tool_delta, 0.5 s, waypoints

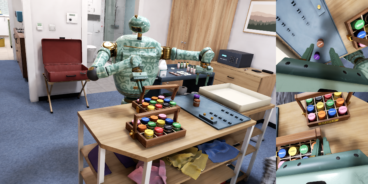R 72 458 1269, 31 78 -54, -84 -4 -54, 9. L 491 414 1412, 1 100 0, -97 1 22, 52. Base. Camera 617, 3 35 94, 100 -10 0

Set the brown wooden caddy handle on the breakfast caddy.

R489500511503499500491 L500500500 B500500500
